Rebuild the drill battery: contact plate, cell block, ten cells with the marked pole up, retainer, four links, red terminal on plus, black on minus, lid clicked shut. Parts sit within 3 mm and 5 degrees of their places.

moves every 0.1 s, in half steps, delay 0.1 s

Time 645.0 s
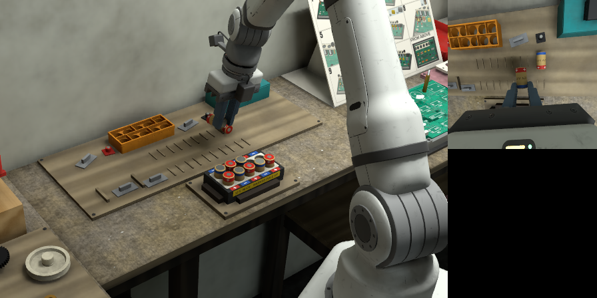C534 R509696561485599498575513565021e545577498

R547468451442492461500
R544472454446492456500
R539478457449492452500
R534482460450494449500
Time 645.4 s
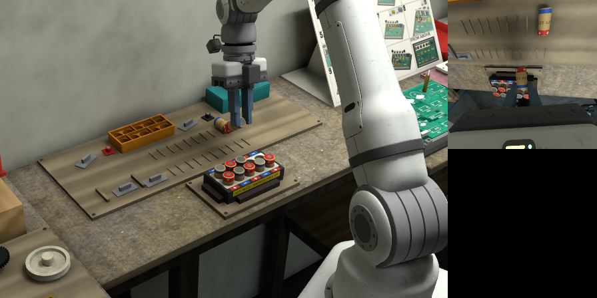C534 R519690551513591461576516563021e543582503

R534484462453494447500
R531488465454496448500
R528492466458496451500
R522502475464496457500
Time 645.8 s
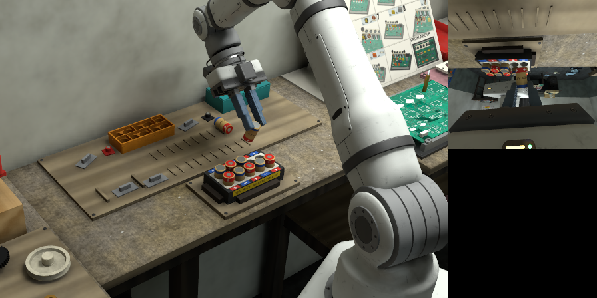C534 R526686543544563436578508562021e535595512

R516510482473498463500
R510518488482498476500
R504522493489498487500
R501520496
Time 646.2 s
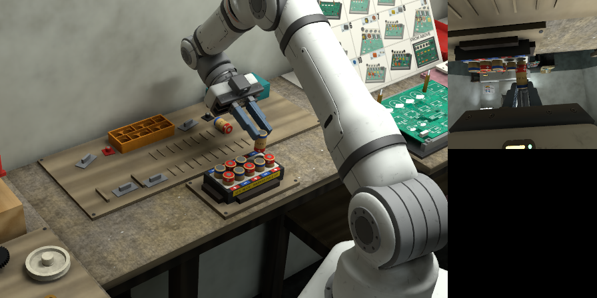C534 R529689540557540428578501563021e529607518

R501516498
hold
hold
R500500500
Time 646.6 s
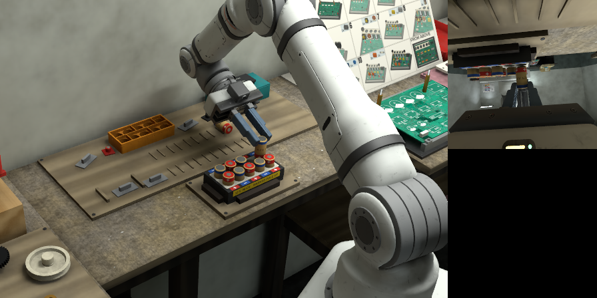C534 R529691540558538428578500563021e528610519

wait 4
R502502501501500498500
R502504501
R502508501501500496500
R502510501
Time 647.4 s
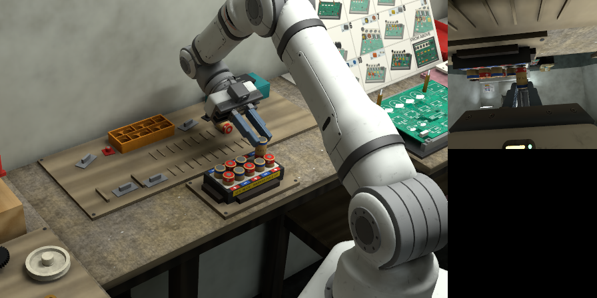C534 R529692540558538428578500563021e528611520

R500510500
R500510500
R500510500
R500510500
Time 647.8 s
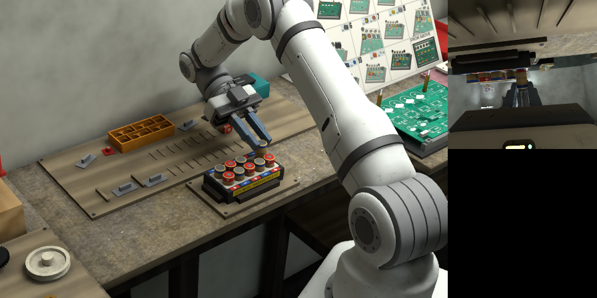C534 R529694540559538428578498563021e528612520

R500510500
R500510500
R500510500
R500510500
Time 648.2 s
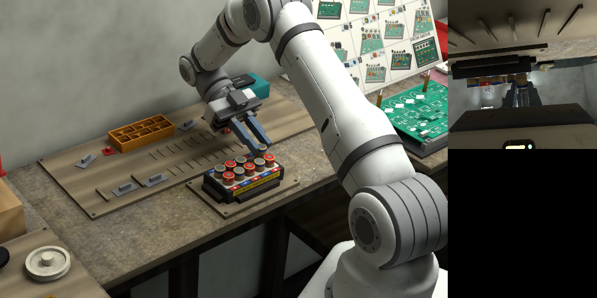C534 R529696540559538428578498563021e527614521

R501510498
R501510498
R500508500500500500510
R500502500500500500507
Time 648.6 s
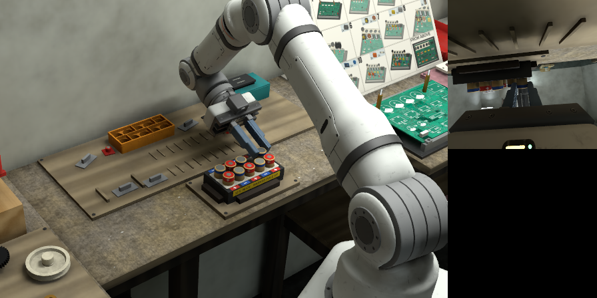C534 R529699540559538428578498563021e527615521

R500502500
hold
hold
hold
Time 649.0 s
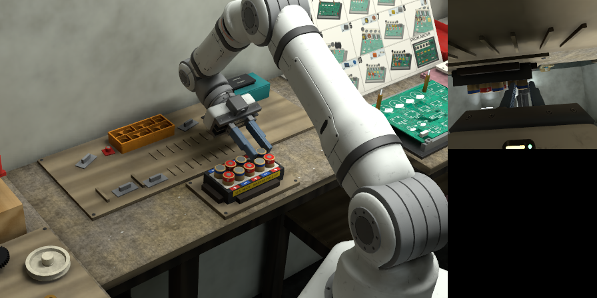C534 R529699540559538428578498563028e527615521

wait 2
R500492500
R499484502501500502500
R498476506506502510500
R497474510511504520504
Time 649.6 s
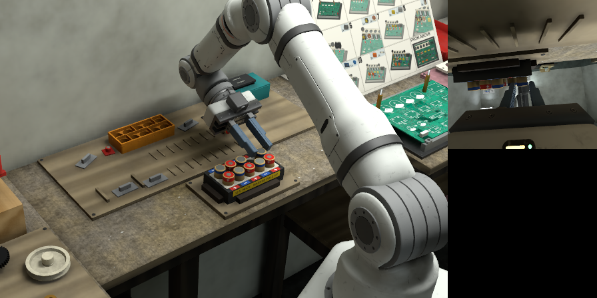C534 R529697540558539428578499563028e527614521

R493478519520504531500
R488484528530504542500
R483490537537506552500
R480496542544508556500
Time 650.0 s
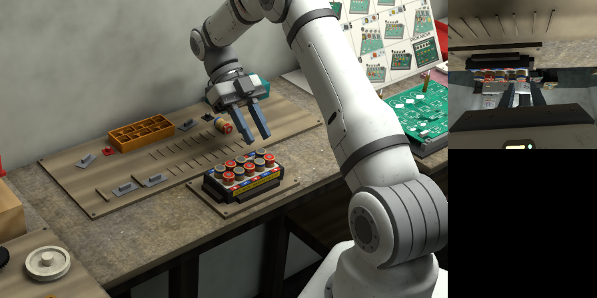C534 R527693545543563435579508561032e532603517

R476500547548508557500
R474502549551508554500
R472506555552508550500
R469510558557508547500
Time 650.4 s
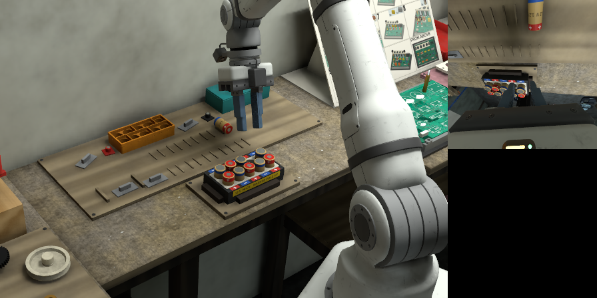C534 R522694554509592461577519561032e543587509

R468516564561508542500
R467516566563508534500
R472518563560508523500
R480516555554508515500
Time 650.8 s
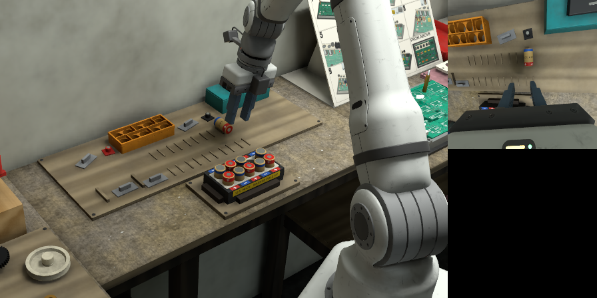C534 R515697567481598502576513564032e549578501

R487512540541506509500
R492508527526504503500
R496506513514502502500
hold
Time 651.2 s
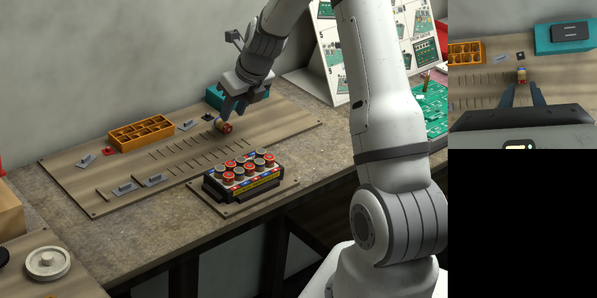C534 R513699575476593528578501563032e549577499

hold
hold
hold
R499512498499500498500
R499524498
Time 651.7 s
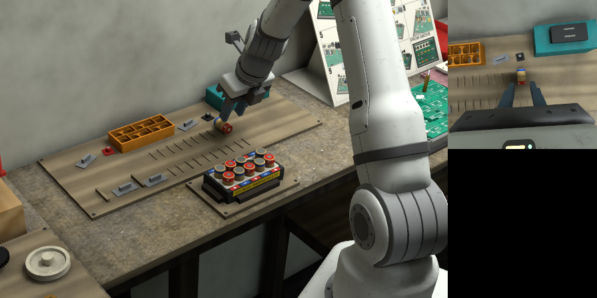C534 R513699575476593529578501563032e549577499

R499540498
R501546498
R501538498
R500522500
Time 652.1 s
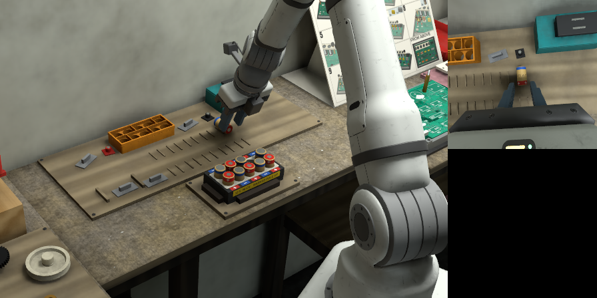C534 R513707574477593528578500563032e547580503

R501508498
hold
R502500501
R502500501500500500479
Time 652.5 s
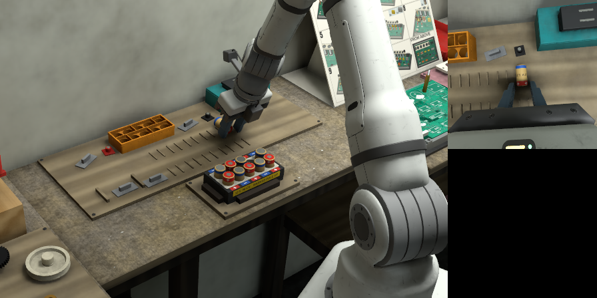C534 R513710574477593529578500563032e546582504

R500500500
hold
hold
hold
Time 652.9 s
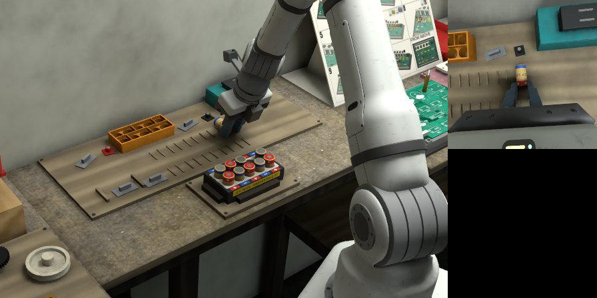C534 R513710574477593529578500563022e546582505

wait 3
R500492500
R500484500
R500470494494498500500
R500460484485498500500
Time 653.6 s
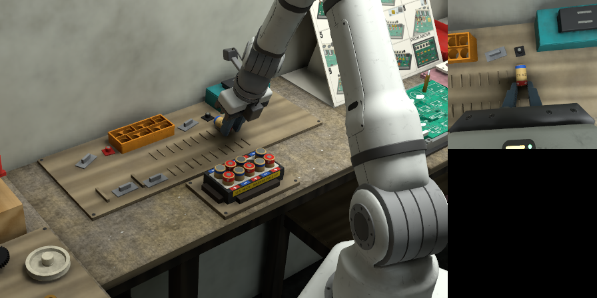C534 R513708574477593529578500563021e546581504

R505454468471496498500
R509452455460494495500
R514454442447492487500
R520456435441490479500
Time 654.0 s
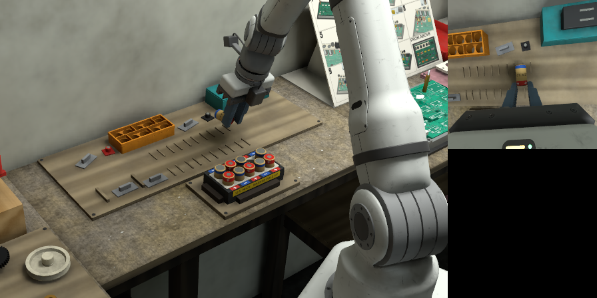C534 R513699568478597511576511564021e549578500

R523460434440490471500
R522466436440492462500
R521472439444492455500
R518476443447490452500
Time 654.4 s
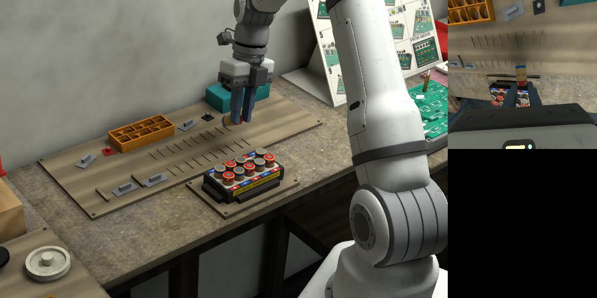C534 R518691555497595470576522562021e546581503

R517480447450490449500
R514484450453492447500
R513488454457492444500
R512490458461492445500
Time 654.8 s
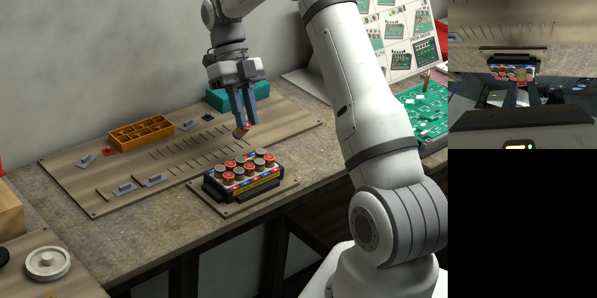C534 R521686544531574440579515560021e537592510

R509500467467492453500
R507510475473494463500
R504518485484496475500
R503522490492498485500
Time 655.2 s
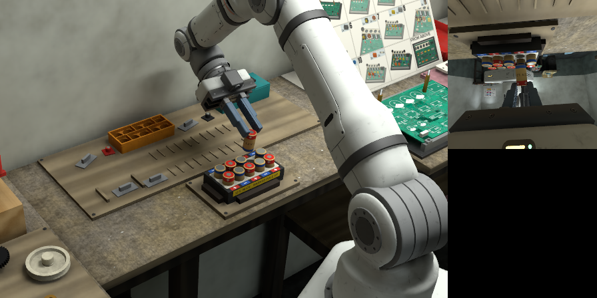C534 R523686538555543429578503562021e528604515

R502520494
R502516499498500499500
hold
R500502500
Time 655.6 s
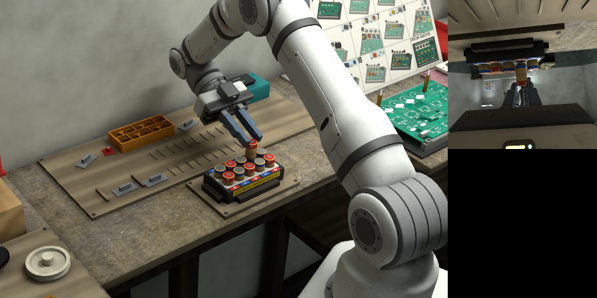C534 R524690536558537428578500563021e525609517

hold
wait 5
R501502498501500498500
R502506499
R502508499
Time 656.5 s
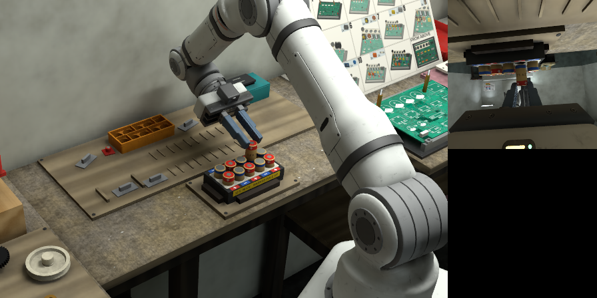C534 R524690536558537428578500563021e525610517

R500510500502500501500
R500510500
R500510500
R500510500
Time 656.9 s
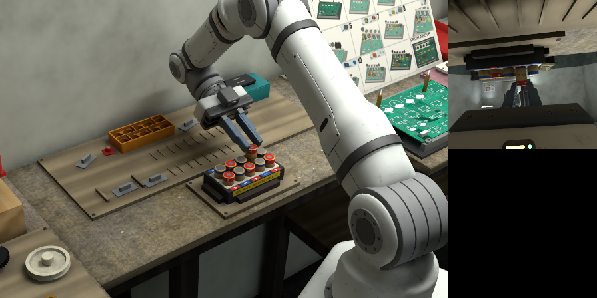C534 R524693536559537428578499563021e525610518

R500510500
R501510498
R501506498500500500510
R500502500500500500507
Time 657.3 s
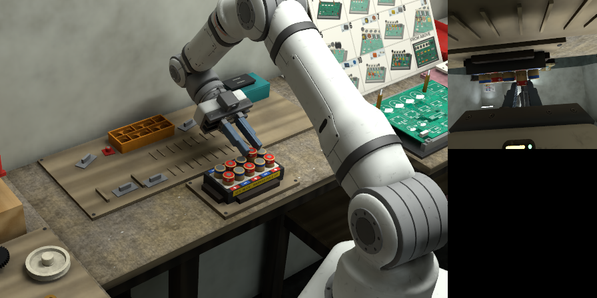C534 R524695536558537428578499563021e525612518

hold
hold
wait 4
R500492500
R498486499502500501500
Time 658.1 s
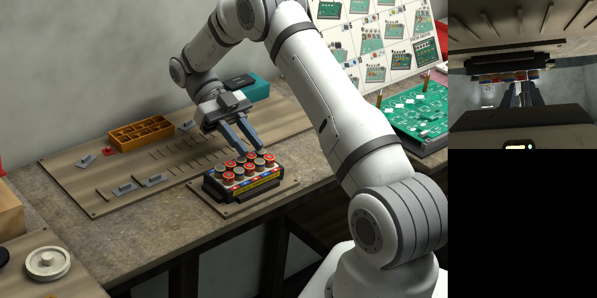C534 R524695536559537428578499563028e525612518

R491478504509504498500
R481476509519508497540
R464480517534516497540
R448486521547524497540
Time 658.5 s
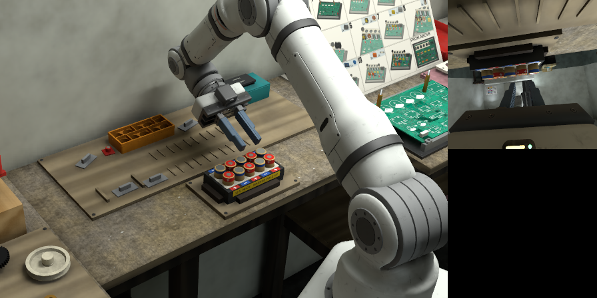C534 R522691537557541429580494560028e525609517

R436494528555532495540
R429500532557538495540
R426506535557544497540
R425508537556548501540
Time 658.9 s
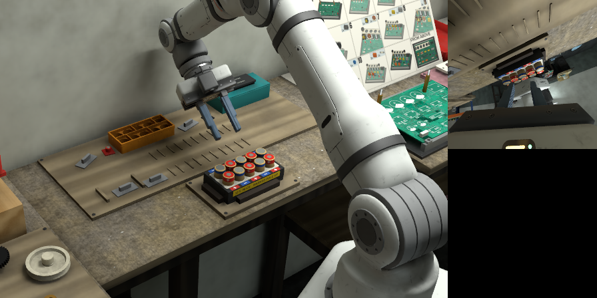C534 R509690542545565438589473536038e525602512

R423510538553552503532
R422512540548554505500
R420516542543556508500
R421516544541560509500
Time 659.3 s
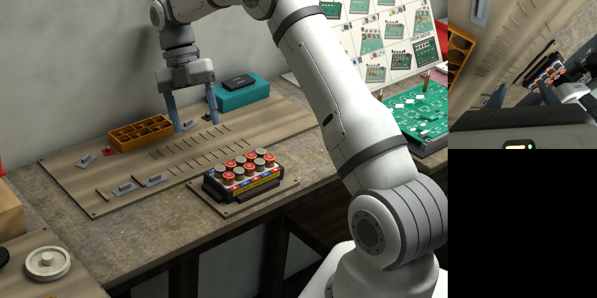C534 R493692550524586454594469490074e525598509

R419518544538562513500
R421520546535562516500
R426520542529556516500
R438518537523550515500
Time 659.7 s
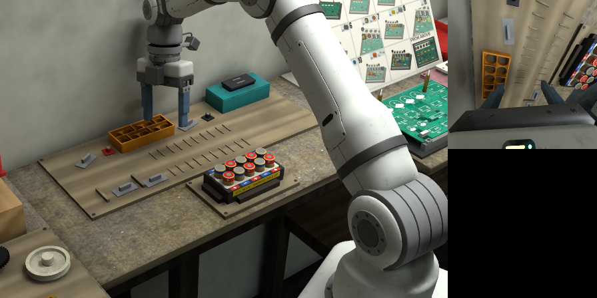C534 R477696559501597474582485445079e523597507

R455514527515536513500
R472510517510524509500
R487506509
hold
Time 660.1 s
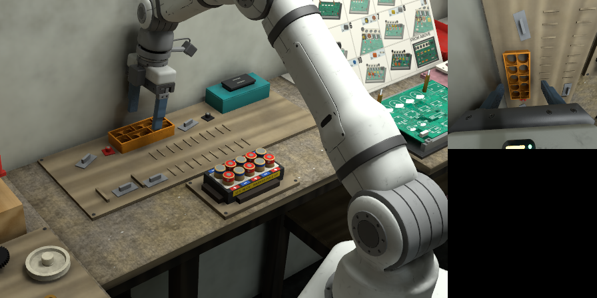C534 R466699565487598488564499423079e522597506

R500500500500500500500
hold
hold
R500510500
R500522500
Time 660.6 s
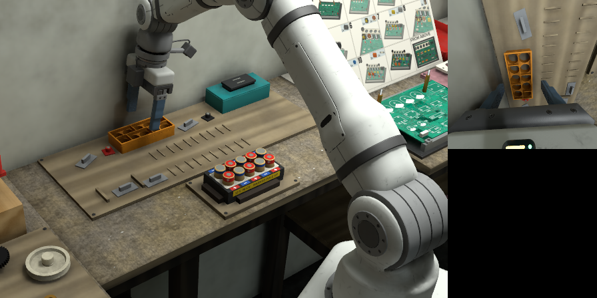C534 R466699566486598489563500422079e522597506

R500536500
R500540500
R500532500
R500518500502502501500
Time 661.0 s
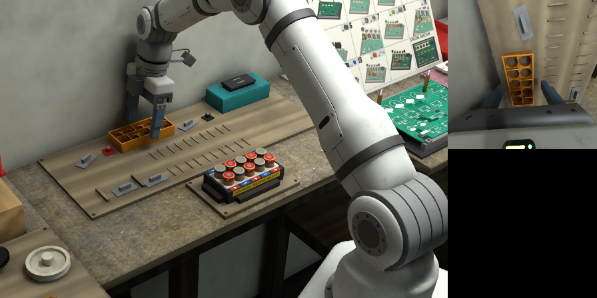C534 R466705566486598489563500422079e521600508

R500506500
R501500498500500500500
R500500500
R500500500500500500467
